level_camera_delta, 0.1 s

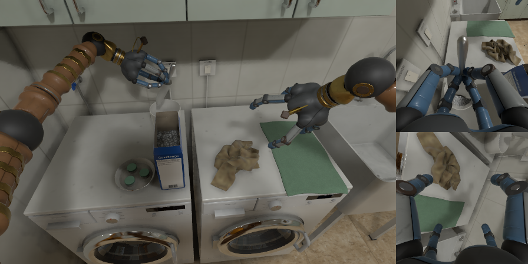R 271 439 530, -29 81 51, 34 -42 84, 176, tips 0 -98 179, 98 0 179, 0 98 179, -98 0 179. L -147 446 791, 80 59 12, 50 -54 -68, 5, tips 0 17 177, 20 0 177, 2 -8 178, -9 2 178. Camera 711, 0 69 73, 100 0 0

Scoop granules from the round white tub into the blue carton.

R500500500500500500501t500501500i500500500m500500500r500500500 L513499513496494492495t500490495i483501490m498519488r520498487
